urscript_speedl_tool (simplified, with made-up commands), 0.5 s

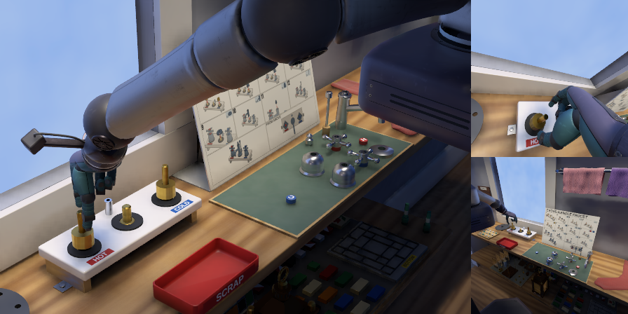R -237 613 971, -10 99 -3, -35 0 94, 37, tips 15 12 124, 15 82 125, 6 44 76, -10 40 66, -21 39 60. Base. Camera 734, 1 47 88, 100 -1 0

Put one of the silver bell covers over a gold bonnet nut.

speedl(in_tool([-0.188, 0.074, -0.064, 0.00, 0.02, 0.00]), a=5)
rq_move(157)
set_thumb([0.000, 0.000, 0.000])
set_index([0.000, 0.000, 0.000])
set_middle([0.000, 0.000, 0.000])
set_ring([0.000, 0.000, 0.000])
set_little([0.000, 0.000, 0.000])
set_base([0.000, 0.000, 0.000])
